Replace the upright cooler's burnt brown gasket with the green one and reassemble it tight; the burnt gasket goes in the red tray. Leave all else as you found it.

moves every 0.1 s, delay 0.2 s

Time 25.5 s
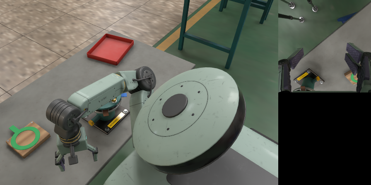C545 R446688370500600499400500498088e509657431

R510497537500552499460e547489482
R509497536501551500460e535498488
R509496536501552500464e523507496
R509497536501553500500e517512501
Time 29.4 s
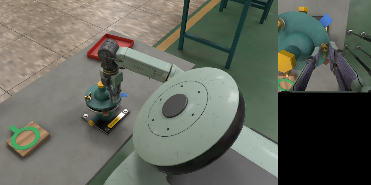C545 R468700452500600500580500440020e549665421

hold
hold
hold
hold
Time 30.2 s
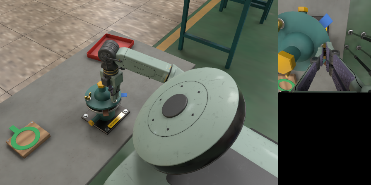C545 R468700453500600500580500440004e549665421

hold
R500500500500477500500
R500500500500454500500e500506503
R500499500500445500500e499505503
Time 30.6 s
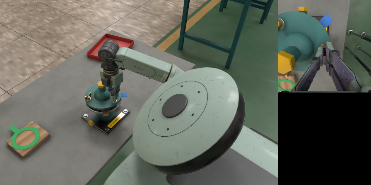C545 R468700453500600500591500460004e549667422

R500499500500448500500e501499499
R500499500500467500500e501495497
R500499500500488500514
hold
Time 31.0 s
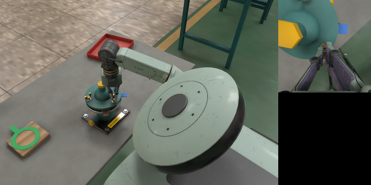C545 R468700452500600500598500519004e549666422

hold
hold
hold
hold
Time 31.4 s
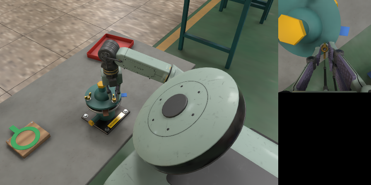C545 R468700452500600500598500519020e549666422

R501501499500500500516
R505501496
R510500492
R516499490
R519500493
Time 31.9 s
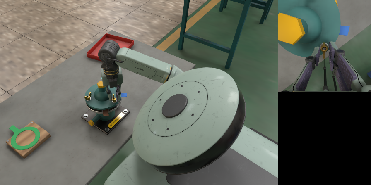C545 R470700451500600500598500519026e551667420

R518500503
R516499511
R505493508
R494487503
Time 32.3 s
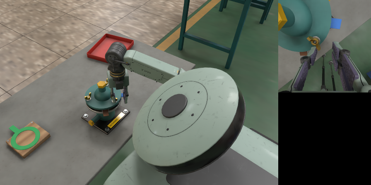C545 R478700451500600500598500520036e556668417

R487489510
R487496520
R490507518
R493513508
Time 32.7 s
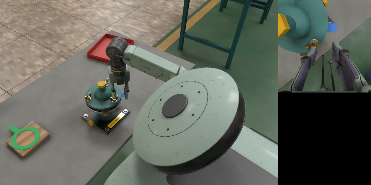C545 R474696456500600500598500519036e551666420

R491510496
R488504488
R495500483
R504500481
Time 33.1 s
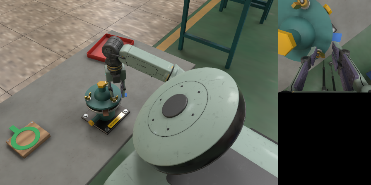C545 R470700456500600500598500519036e549666422

R514500483
R520500489
R520500502
R516499511
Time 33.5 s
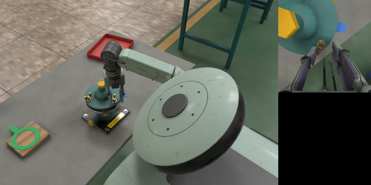C545 R474700449500600501598500519037e554667418

R505493508
R494487503
R487489510
R487496521
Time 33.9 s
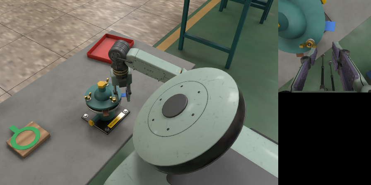C545 R477698451500600500598500519036e555666417

R490507518
R493513507
R491510496
R489503489
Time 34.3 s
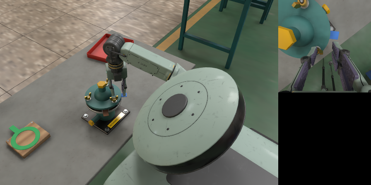C545 R473698458500600500598500519036e549666421

R495501483
R504500481
R514500483
R520500489
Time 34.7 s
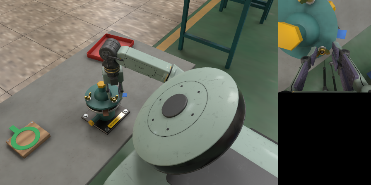C545 R470700452500600501598500519036e551666420

R520500501
R516499511
R505492508
R494487503
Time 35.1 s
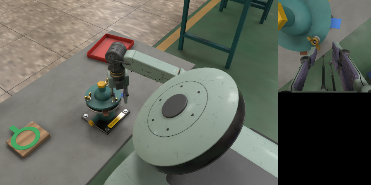C545 R477700450499600500598501519036e556668417

R488489510
R487497521
R490507517
R493513507
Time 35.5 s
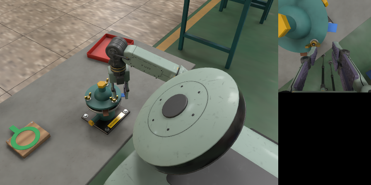C545 R474696456500600500598500519036e551665420

R491510496
R489504488e497502503
R495500483e503502499
R504500481
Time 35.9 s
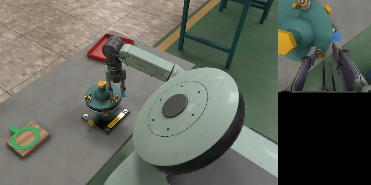C545 R470700456500600500598500519036e549666422

R514500483
R520500490
R520500502
R516498511
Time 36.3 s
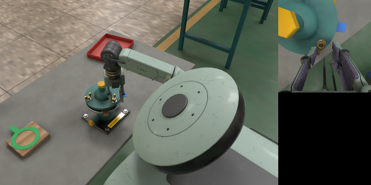C545 R473700449500600501598500519036e554667418

R505492508
R494487503
R488490510
R487497521
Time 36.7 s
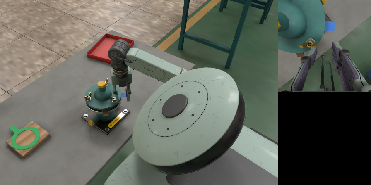C545 R477697452500600500598500519036e554666418

R490507518
R492513507
R490510496
R488504490
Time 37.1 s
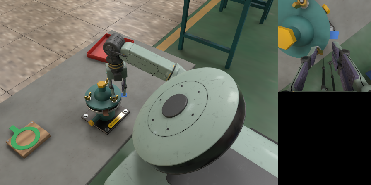C545 R472699458500600500598500519036e549667421

R492500492
hold
hold
R503500491
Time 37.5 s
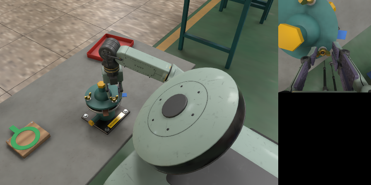C545 R469700455500600500598500519036e548666422

R508500483
R515500483
R520500489
R520500501
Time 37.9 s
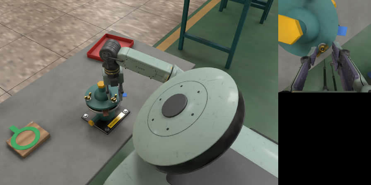C545 R472700450500600501598500519036e552666419

R516499511
R505493509
R494487503
R488489510
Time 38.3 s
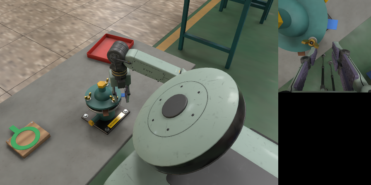C545 R478698452500600500598500519036e556667417

R487497520
R490507518
R492513508
R491510496
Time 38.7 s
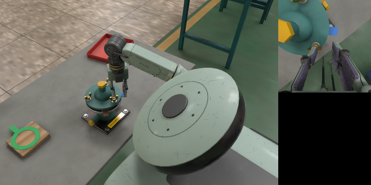C545 R473696457500600500598500519036e550666421

R489504488
R495500483
R504500481
R514500483
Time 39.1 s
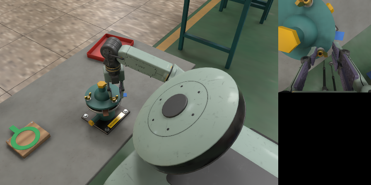C545 R469700455500600500598500519036e549666421

R520500489e519507490
R520500502
R516499511
R505492508
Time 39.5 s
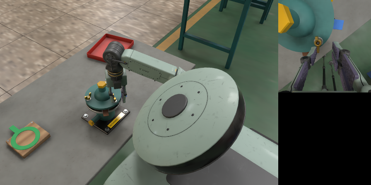C545 R475700449499600501598500519037e556668417

R493487503
R487489510
R487496521
R491507518
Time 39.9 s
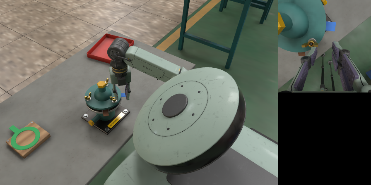C545 R476696452500600500598500519036e552666419

R493513507
R491510496
R489504488
R494501483
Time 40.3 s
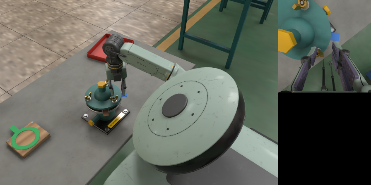C545 R471699457500600500598500519036e549667422

R504500481
R514500483
R520500489
R521500502
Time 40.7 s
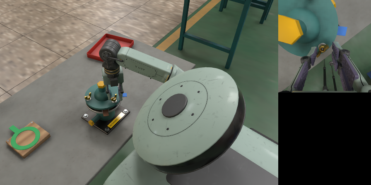C545 R471699451500600501598500519036e552666419

R516499511
R505492508
R494487503
R488489510
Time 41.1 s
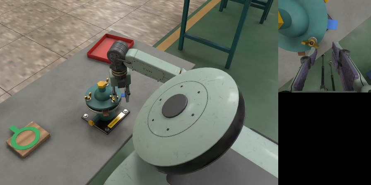C545 R478699451500600500598500519036e556667417

R487496521
R490507518
R492513508
R491510496
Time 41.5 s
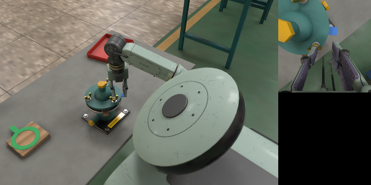C545 R473696457500600500598500519036e550666421

R489504488
R498501485
R507500486500500500484
R502500492
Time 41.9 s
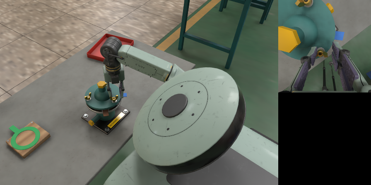C545 R470699455500600500598500519036e549666421

R491500499500500500464
R490500502
hold
hold
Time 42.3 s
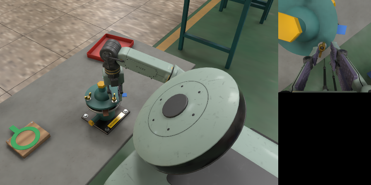C545 R469699452500600501598500519020e548665421

hold
hold
hold
hold
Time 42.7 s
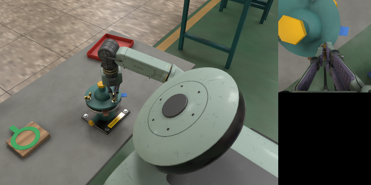C545 R468699453500600501598500519005e548665421

R500500500500497500500
R500499500500477500500e499503502
R500499500499456500500e499505503
R500499500500446500500e499503502
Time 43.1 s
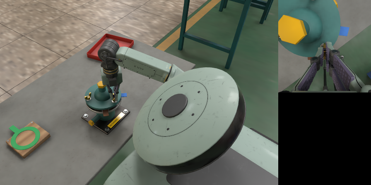C545 R468699453500600501597500525004e548666422

R500499500500445500500e499503502
R500499500500444500500e500497499
R500499500500445500500e500497499
R500499500500445499500e499497499
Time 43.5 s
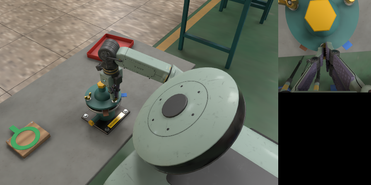C545 R468699453499600500549500587004e548667422

R500499500500444499500e499502501
R500499500500445500500e499501501
R500499500500445500500e500498499
R500499500500443500500e499499500
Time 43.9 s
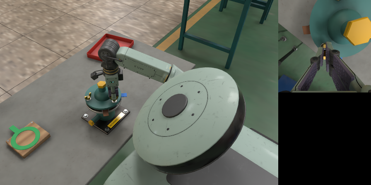C545 R468699453500600500469500595004e548667422

R500499500500449500500e500495498
R500497500500467500500
R500496500501489500500e499494498
R500497500
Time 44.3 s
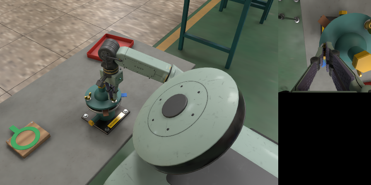C545 R468699452500600500411500546004e548666422

hold
hold
hold
R499492499500501500500
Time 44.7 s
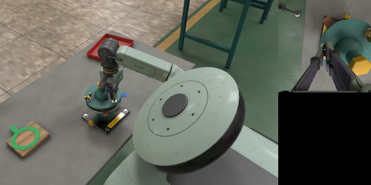C545 R468698452500600501409499542004e548665421

R498484496500504500500
R493487485500511500500e495491498
R487497474499519500500e495496500
R482513465499530500500e496497501
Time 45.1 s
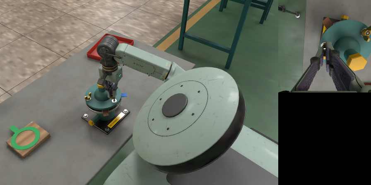C545 R467693449500600501413499550004e547662421

R479525458500540500500e496500503
R480530461500542500500e496501503
R483533466499543501500e494508507
R485537470499544501500e495507506
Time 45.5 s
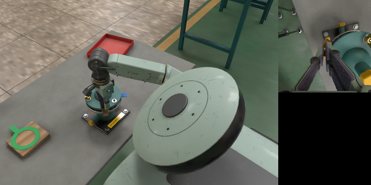C545 R458702433501600501450499587004e545661421

R486542473500545501500e493510509
R487546474500545500500e491514512
R488549475500544501500e488517513
R490542480500534501500e490511510
